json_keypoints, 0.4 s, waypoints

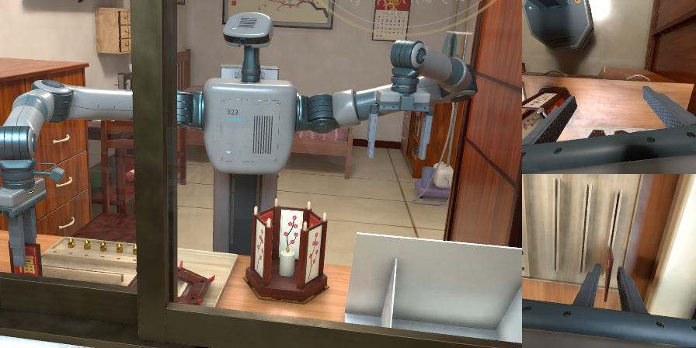R 705 -513 123, 0 0 -100, 98 -20 0, 32. L 463 377 322, 0 0 -100, 0 100 0, 128. Base. Camera 1818 -69 655, -96 6 -28, 5 100 4
{"right": {"points": [704.8, -512.4, 243.1, 679.4, -507.4, 123.0, 730.4, -517.7, 123.1]}, "left": {"points": [463.0, 377.3, 442.2, 462.7, 451.4, 322.3, 462.7, 303.4, 322.2]}, "base": [0.0, 0.0, 0.000]}

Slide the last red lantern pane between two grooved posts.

{"right": {"points": [704.3, -512.2, 243.1, 695.2, -510.1, 123.0, 714.8, -514.0, 123.1]}, "left": {"points": [462.9, 377.4, 442.2, 462.7, 451.6, 322.3, 462.7, 303.6, 322.0]}, "base": [0.6, 0.1, 0.000]}
